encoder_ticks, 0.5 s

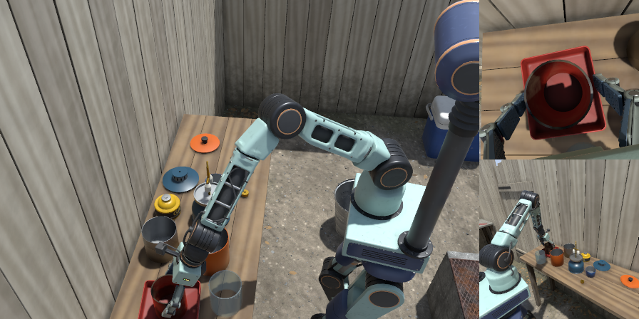R joints -23 52 22 96 -71 24 -103, 551 368 80, 40 14 -91, 34 -94 0, 116. Torso joints 418. Base. Camera 147 981 1236, 22 -71 -67, -96 -29 -1
1790,2638,2300,3136,1245,2324,871,116,418,0,0,2048

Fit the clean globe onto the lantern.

1802,2480,2329,3293,1284,2339,918,124,418,0,0,2048
